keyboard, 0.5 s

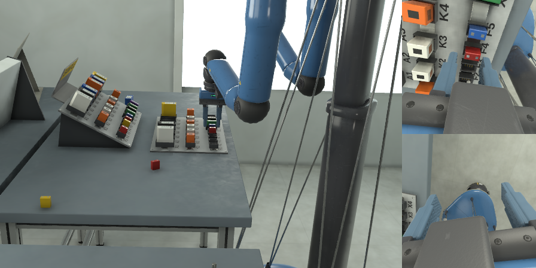R 251 445 1907, -9 98 18, 92 2 39, 94. L 57 529 1582, 0 100 1, 100 0 2, 36. Base. Camera 588, 1 34 94, 100 -4 0

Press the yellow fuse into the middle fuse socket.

L> a66 r12 s106 z4
